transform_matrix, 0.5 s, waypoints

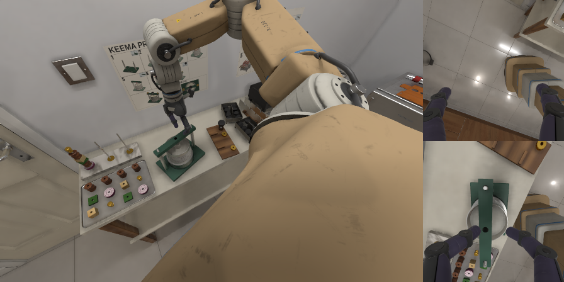R 386 -331 223, 0 0 -100, -99 16 0, 38, tips 0 -28 146, 0 27 147. L 345 419 344, 0 0 -100, 0 -100 0, 126, tips 0 75 146, 0 -74 147. Base. Head -56 52. Camera 58 -61 660, 34 -52 -79, -83 -56 0
right matrix: -0.160 -0.987 0.003 0.386 -0.987 0.160 -0.001 -0.331 0.000 -0.004 -1.000 0.223; gripper: 0.038; thumb: 0.000 -0.028 0.146; index: 0.000 0.027 0.147
left matrix: 1.000 0.000 -0.002 0.345 0.000 -1.000 -0.003 0.419 -0.002 0.003 -1.000 0.344; gripper: 0.126; thumb: 0.000 0.075 0.146; index: 0.000 -0.074 0.147
base: 0.000 0.000 0.000
head: -0.980 0.903

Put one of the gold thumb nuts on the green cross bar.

right matrix: -0.201 -0.980 -0.005 0.267 -0.980 0.201 -0.003 -0.457 0.004 0.004 -1.000 0.150; gripper: 0.039
left matrix: 1.000 0.000 -0.003 0.345 0.000 -1.000 0.000 0.417 -0.003 0.000 -1.000 0.345
